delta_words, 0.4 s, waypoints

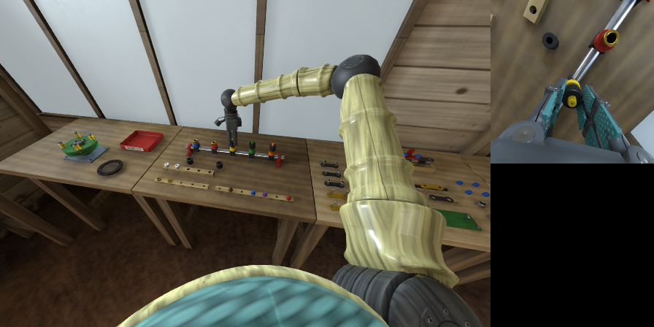R -70 550 767, -1 100 0, -11 0 99, 30. Head -22 43. Camera 666, 0 69 73, 100 0 0

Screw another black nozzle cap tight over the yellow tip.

R down 1 near 1 tipnear 1 cw 48 close 6
